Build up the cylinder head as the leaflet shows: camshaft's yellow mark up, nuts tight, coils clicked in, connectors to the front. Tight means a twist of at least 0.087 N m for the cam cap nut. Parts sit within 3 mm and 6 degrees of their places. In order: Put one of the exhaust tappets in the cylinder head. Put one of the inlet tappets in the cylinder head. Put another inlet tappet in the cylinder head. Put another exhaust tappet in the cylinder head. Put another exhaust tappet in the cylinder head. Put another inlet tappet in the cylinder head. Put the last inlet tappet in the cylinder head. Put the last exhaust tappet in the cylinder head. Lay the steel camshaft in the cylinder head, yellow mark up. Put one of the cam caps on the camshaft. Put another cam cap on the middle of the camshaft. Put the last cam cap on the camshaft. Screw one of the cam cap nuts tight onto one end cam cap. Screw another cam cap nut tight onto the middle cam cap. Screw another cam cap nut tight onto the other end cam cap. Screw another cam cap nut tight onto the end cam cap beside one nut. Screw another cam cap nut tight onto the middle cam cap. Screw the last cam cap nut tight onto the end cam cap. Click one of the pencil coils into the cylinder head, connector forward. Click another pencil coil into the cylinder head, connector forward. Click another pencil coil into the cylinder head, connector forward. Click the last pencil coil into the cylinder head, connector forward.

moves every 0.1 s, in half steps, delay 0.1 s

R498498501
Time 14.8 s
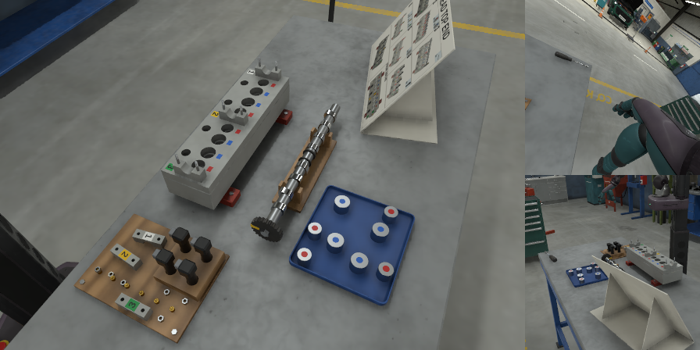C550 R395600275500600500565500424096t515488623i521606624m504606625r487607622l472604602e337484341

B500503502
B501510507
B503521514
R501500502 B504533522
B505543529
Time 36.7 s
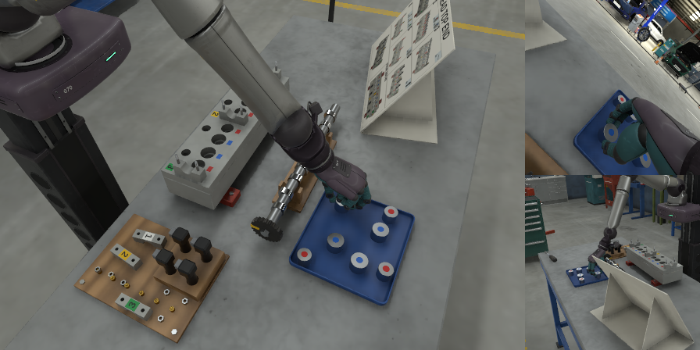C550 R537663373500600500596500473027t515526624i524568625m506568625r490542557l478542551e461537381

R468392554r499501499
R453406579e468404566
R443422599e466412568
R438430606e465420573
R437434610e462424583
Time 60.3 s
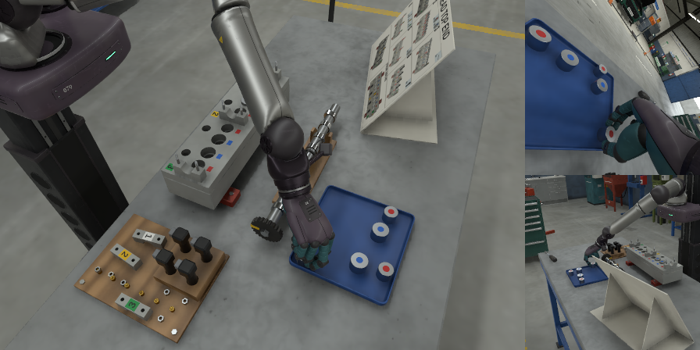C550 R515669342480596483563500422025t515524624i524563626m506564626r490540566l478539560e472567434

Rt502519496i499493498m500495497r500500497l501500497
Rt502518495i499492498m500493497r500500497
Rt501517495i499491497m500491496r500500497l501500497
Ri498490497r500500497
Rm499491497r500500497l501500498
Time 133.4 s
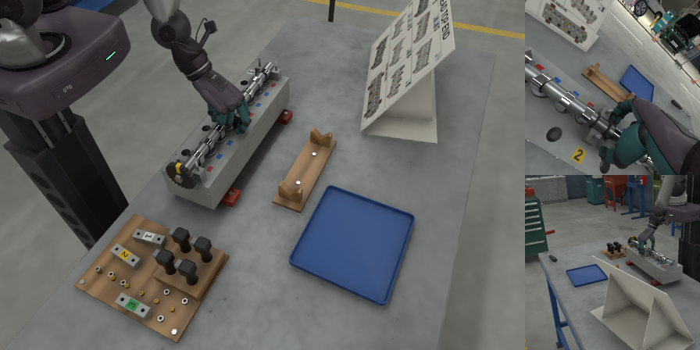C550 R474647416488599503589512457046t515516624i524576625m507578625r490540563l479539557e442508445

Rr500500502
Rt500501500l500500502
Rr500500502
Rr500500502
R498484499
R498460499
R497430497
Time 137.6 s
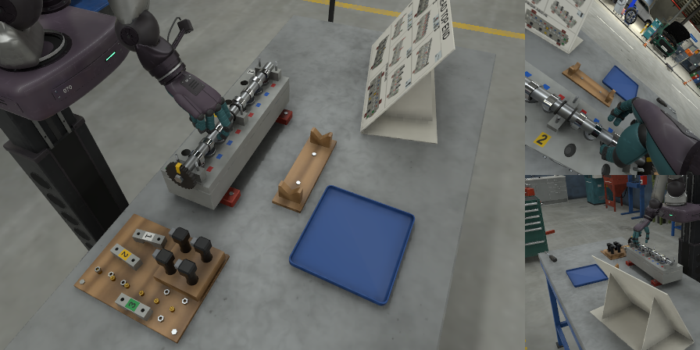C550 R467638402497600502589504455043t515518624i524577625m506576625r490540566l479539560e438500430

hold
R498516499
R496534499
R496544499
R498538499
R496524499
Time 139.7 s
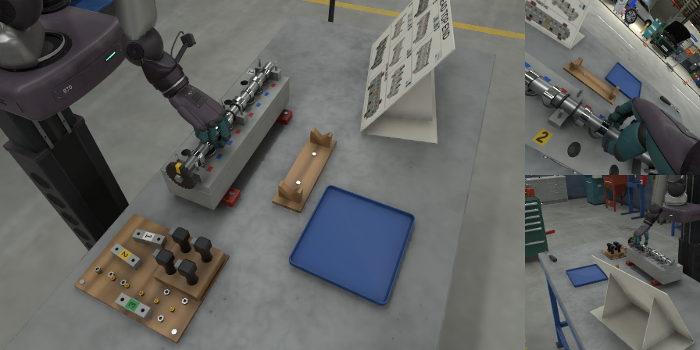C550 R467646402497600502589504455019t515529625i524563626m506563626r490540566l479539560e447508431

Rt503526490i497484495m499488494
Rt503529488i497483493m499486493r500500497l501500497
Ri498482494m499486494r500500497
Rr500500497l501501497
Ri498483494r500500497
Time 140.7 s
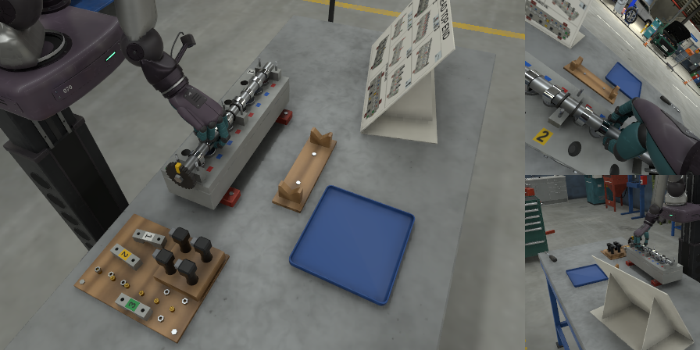C550 R467646402496600502589504455015t516532624i524561626m505562625r490541557l479541552e447508431

R498494499
Rr499501499l500501499
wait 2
R498494499497500495500r500502499
R498494499496500491500
R498494501493500488500
R496494499493500488500
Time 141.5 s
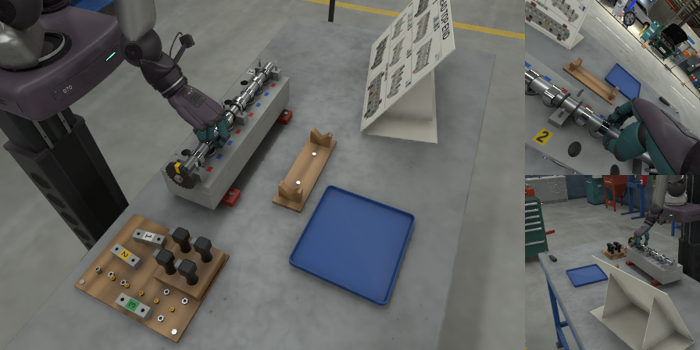C550 R467646402501600499589499455015t515531624i524561626m505562625r490543556l478542551e448510433

R498494499494500490500
hold
hold
hold
Rt502522492i497487495m500490496
Rt501508498i499496499m500497499
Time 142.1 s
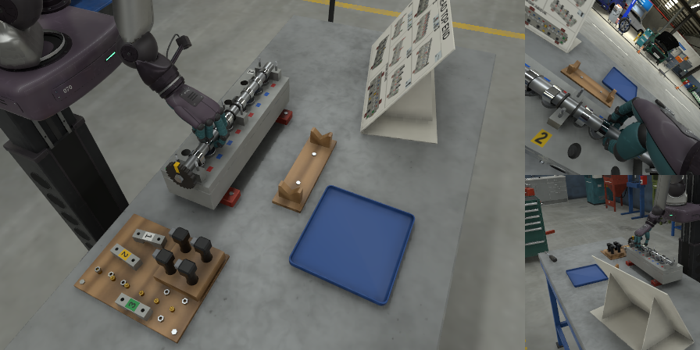C550 R467646402504600498589495455015t515531624i524560626m506562625r490543556l478542551e450512435

R496494499t500499500i500501500m500501500
Rt500497500i501503500m500503500
Rt500496500i500505500m500505500
Rt500487500i501517499m500515500r500498504l501498502
Ri499515499m500512500r500499503l500499503
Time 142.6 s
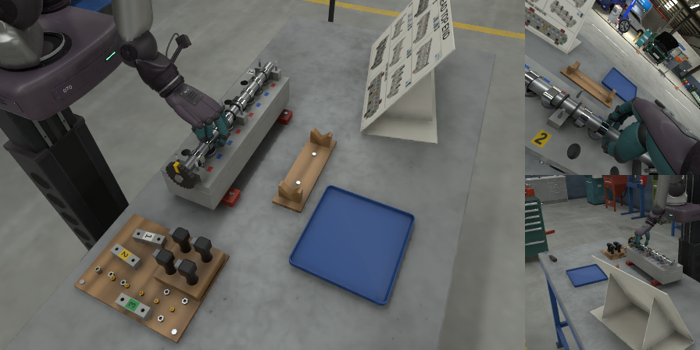C550 R467645402504600497589495455030t515524624i524568626m506569625r490543557l478541552e449511435

Rt500493500i499509499r500498507l501498506
Ri499501500r500499504l500499504
Rt500501500m501500500r500500504l500500503
Ri500499500r500500502l500500502
Rr500500502
Rr500500502
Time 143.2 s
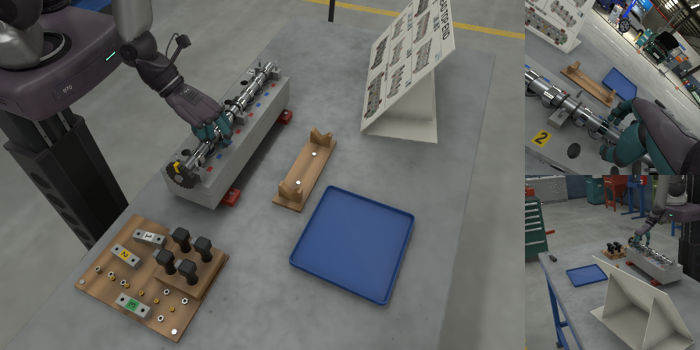C550 R467645402504600498589495455044t515517624i524576625m507577625r490541565l478539559e449511435

Rr500500502l501500501
R498494499r500499501
R498472499r500499501
R497446497
R492414492
R487396480
R469406453502500501500
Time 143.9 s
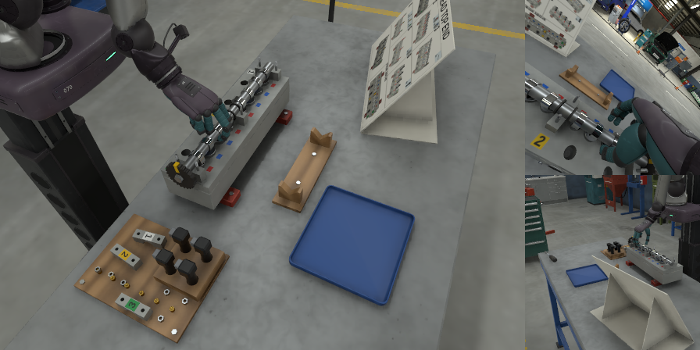C550 R467636402504600497589495455044t515517624i524576625m507577625r490540566l479539559e434498432

R452432423503500503500
R438460397503500505500
R434476388
R435484390501500504500
R439488400501500504500e470490432
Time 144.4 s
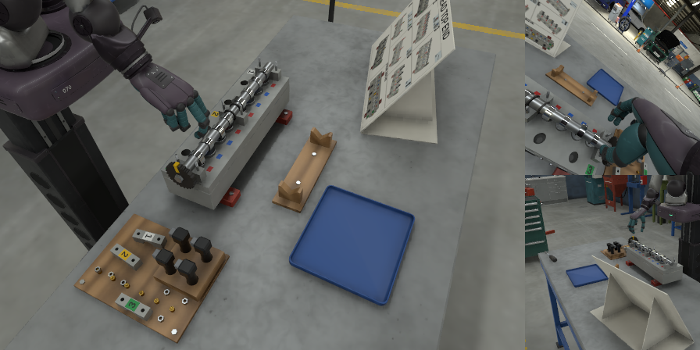C550 R456624384502600499589498455044t515517624i524576625m507577625r490540566l479539559e418488412

R448490421
R461494442501500502500
R477496467
hold
hold
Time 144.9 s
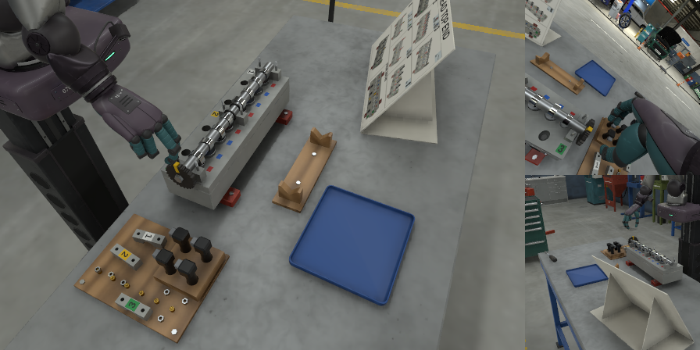C550 R447622370500600500589500455044t515517624i524576625m507577625r490540566l479539559e414487405

hold
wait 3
R498502499
hold
hold
hold
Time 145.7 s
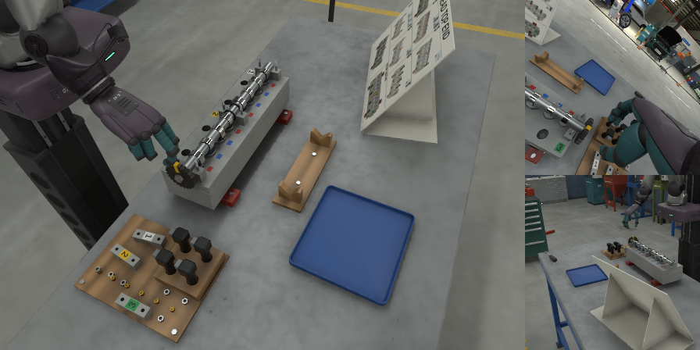C550 R447622370500600500589500455044t515517624i524576625m507577625r490540566l479539559e415487404

R512502524
R526504550
R547508582499500498500
R558510604
R565512616497500495500
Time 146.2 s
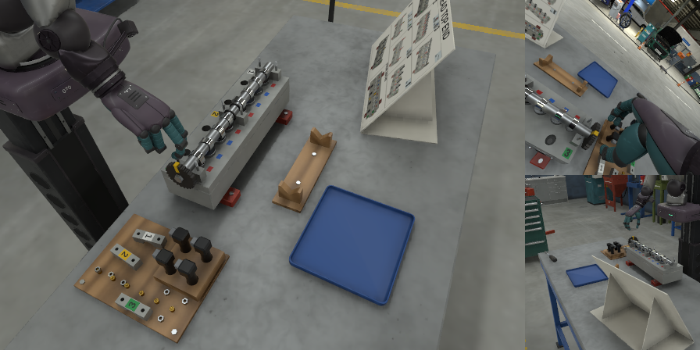C550 R453623379501600500589499455044t515517624i524576625m507577625r490540566l479539559e418488412

R565516618
R556538603e564540603
R544560584499500498500
R526572550
R512566524501500498500
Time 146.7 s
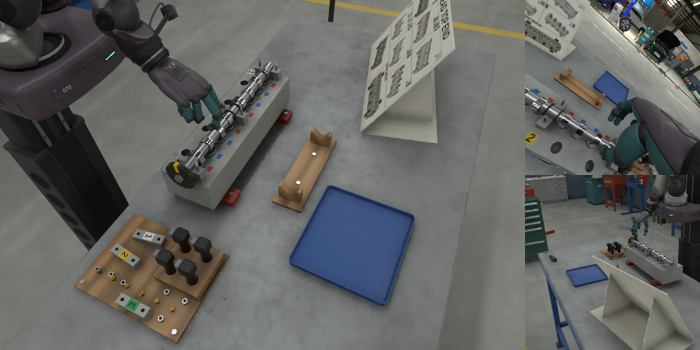C550 R466631401502600498589497455044t515517624i524576625m507577625r490540566l479539559e433497432

R501544504
R496522499
hold
hold
hold
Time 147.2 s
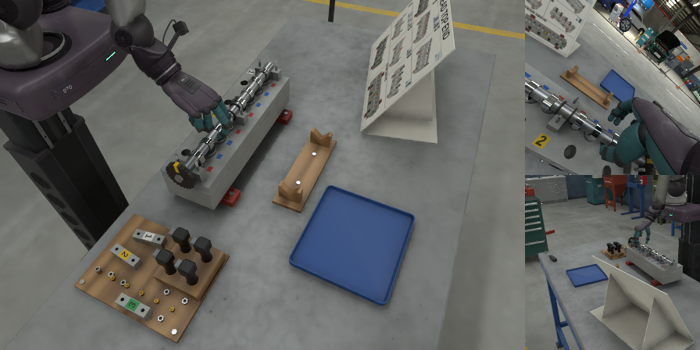C550 R467638402503600498589497455044t515517624i524576625m507577625r490540566l479539559e440503433

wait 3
R499498498
hold
hold
R497514497
R497530497
R497540497
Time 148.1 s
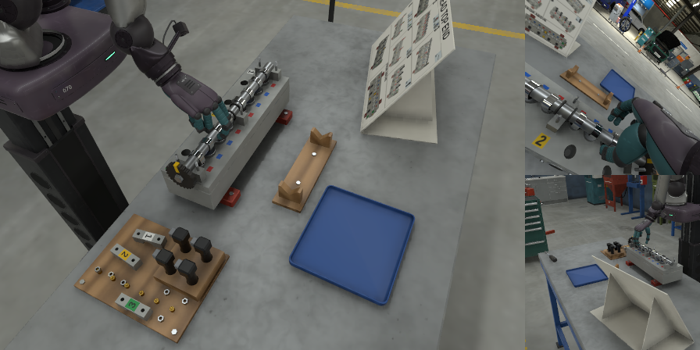C550 R466640402503600498589497455044t515517624i524576625m507577625r490540566l479539559e443505433

R499538498
R499524498
hold
hold
Rt500505500i500496500m500495500
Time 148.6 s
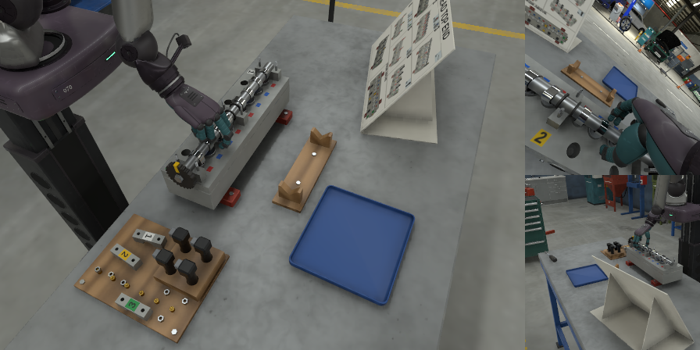C550 R467646402503600498589497455044t515517624i524576625m507577625r490540566l479539559e449511434

hold
Ri500496500m500495500
Rt500504500i500496500m500495500
Rt500504500i500496500m500496500
Rt500504500i500496500m500495500
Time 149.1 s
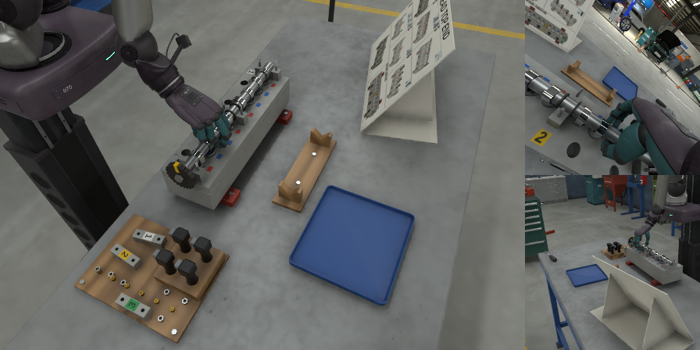C550 R467646402503600498589497455030t515524624i524570625m507569625r490540566l479539559e449511434

Rt500504500i500496500m500495500
Rt500504500i500496500m500495500
Rt500504500i500496500m500495500
Rt500504500i500496500m499500500
Rt499500500i500496500m500501500
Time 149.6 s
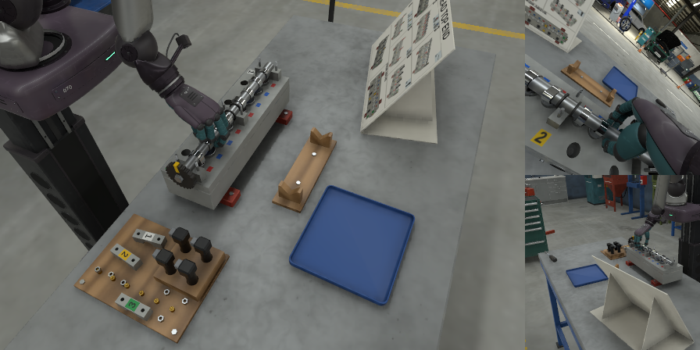C550 R467645402503600498589497455020t515529625i524564625m506564625r490540566l479539559e449511434

Ri500495500
Rt501511497i499496499m500494498r500500499l500500499
Rt502523492i498490496m499488495r500500497l500500497
Rt503532487i498486494m499484493
Rt503530488r500500497
Ri498486495r500500497l501501498
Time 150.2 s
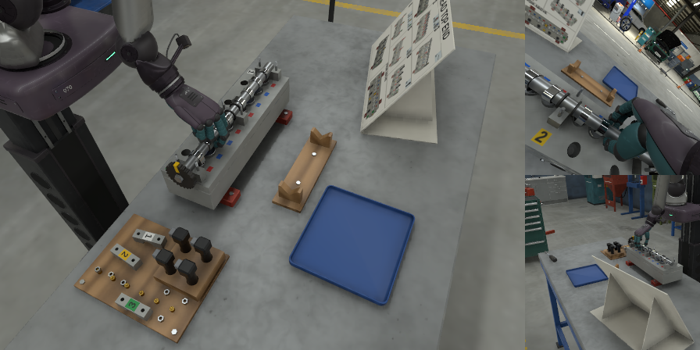C550 R467646402503600498589497455016t515531624i524562625m506562625r490540563l479539557e449511434

Rl501501498
Rr500500497l500501498
hold
Rr500501497l500500498
hold
Rr500501498l500501498
R498494499
Rr499501498l500501498
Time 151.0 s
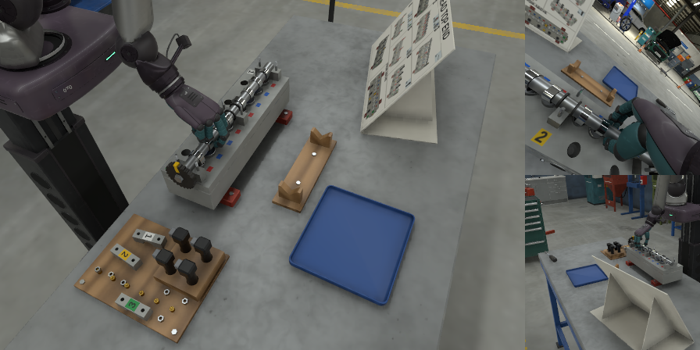C550 R467646402503600499589497455016t515531624i523562625m506562625r490541557l478542552e449511434

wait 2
R500496500501500502500r500502500
R501496498504500507500
R501494498506500510500
R501494498507500512500
R501496498507500512500
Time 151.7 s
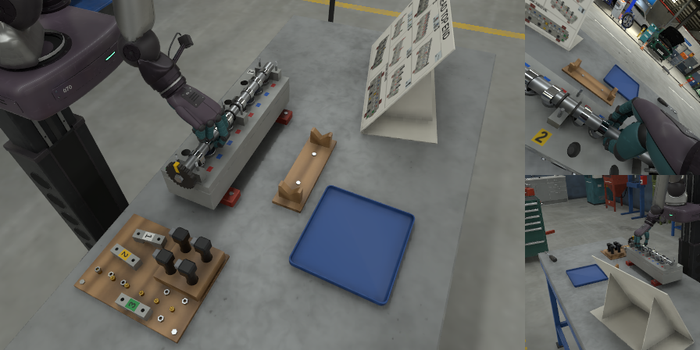C550 R467646402498600501589503455016t515531624i523562625m506562625r490543556l478542551e447508431

R499496498505500512500
hold
R498494499501500504500
hold
hold
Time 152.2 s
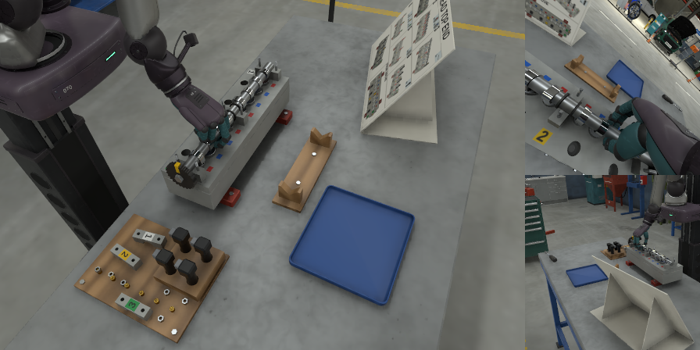C550 R467646402492600504589509455016t515531624i523562625m506562625r490543556l478542551e446506429

hold
Rt502522492i499490497m499489496
Rt500508498i500497499m500496499
Rt500499500i500501500m500501500
Rt500497500i500503500m500503500
Rt500496500i500505500m500505500
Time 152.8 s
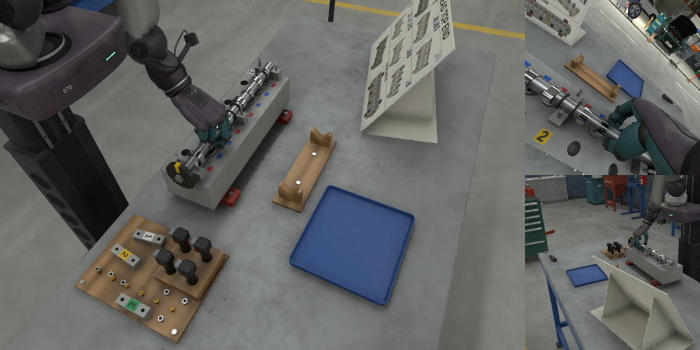C550 R467645402492600504589509455020t515529624i524564625m506564626r490543556l478542551e446506429

Rt500487500i500514500m500514500r500498503l500498504
Ri500511500m500511500r500499503l500499503
Rt500492500r500498506l501498505
Rt500498500i500501500r500499503l501499503
hold
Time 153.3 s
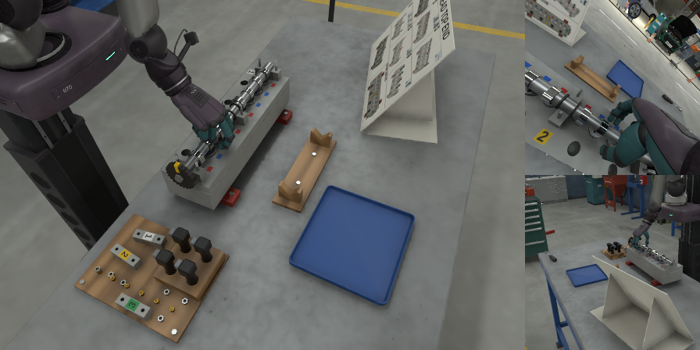C550 R467645402492600504589509455045t515517624i524576625m506576625r490541561l478540555e445506429

Rr500500502l500500502
hold
Rr500500502l500500502
Rr500500502l500500502
R496494499
R496472499
R497446497r500499501
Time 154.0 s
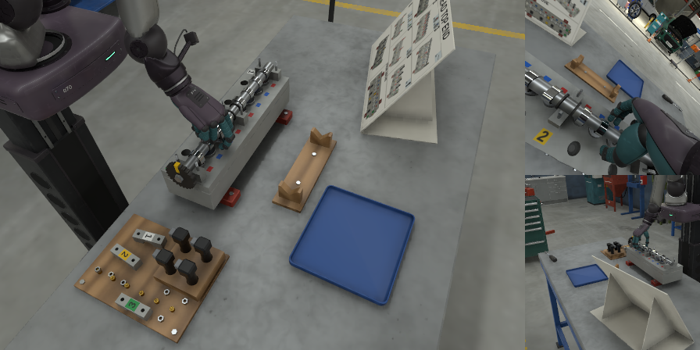C550 R467644402492600504589509455045t515517624i524576625m506577625r490541565l478539559e444505429

R494414492
R487398480
R469408453501500498500
R450432423498500493500
R435460399496500493500
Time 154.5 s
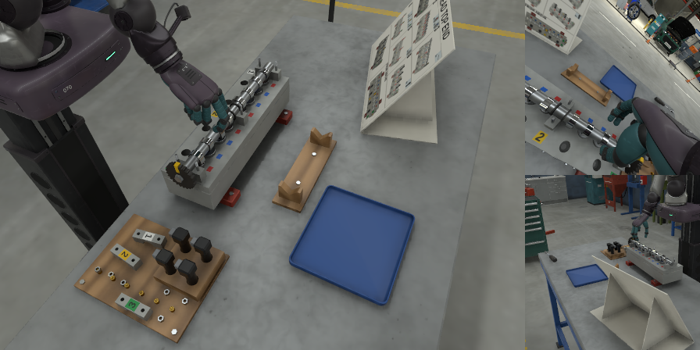C550 R464627397493600504589508455045t515517625i524576625m506577625r490540566l478539559e421489421

R433476392496500491500
R434484394496500493500
R437488401498500493500
R448490421497500495500e483498454
R461494442
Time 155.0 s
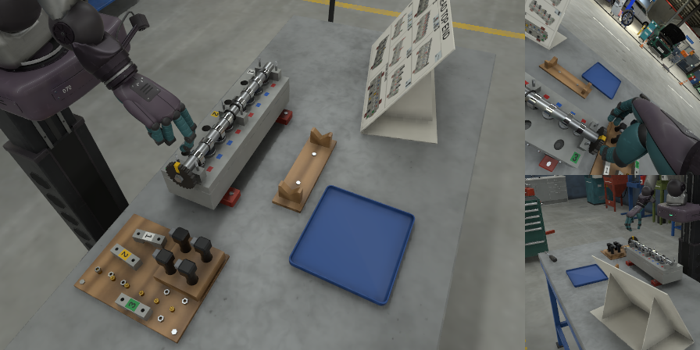C550 R451623375499600501589501455045t515517625i524576625m506577625r490540566l478539559e413486405

R477496467499500498500
hold
hold
hold
hold
